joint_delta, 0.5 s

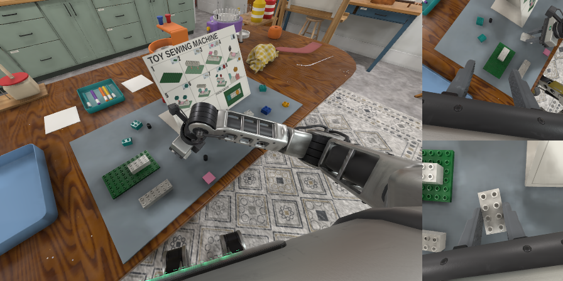R joints 45 23 -65 109 -140 80 26, 429 8 53, 33 33 -89, 70 -71 0, 31. L joints 45 75 -2 124 -77 98 5, 368 293 354, 44 -37 -82, -65 -76 0, 54. Torso joints 377. Base. Head -14 52. Camera 113 -18 483, 60 -15 -79, -24 -97 0

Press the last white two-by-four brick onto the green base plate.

R529463483492566445362469 B500500500
